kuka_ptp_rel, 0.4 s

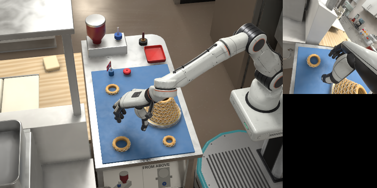R joints -18 28 77 -57 70 54, 756 115 1024, 0 -2 -100, 76 -64 1, 91, tips 21 11 177, 30 123 178, 6 123 178, -18 124 173, -39 126 155. Torso joints 472. Base. Camera 1013 1255 2384, -18 -68 -71, -97 24 1

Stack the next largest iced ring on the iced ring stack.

PTP_REL {A1 -1.25, A2 11.27, A3 -12.15, A4 -0.52, A5 1.72, A6 -0.06}
GRIP(91.1)
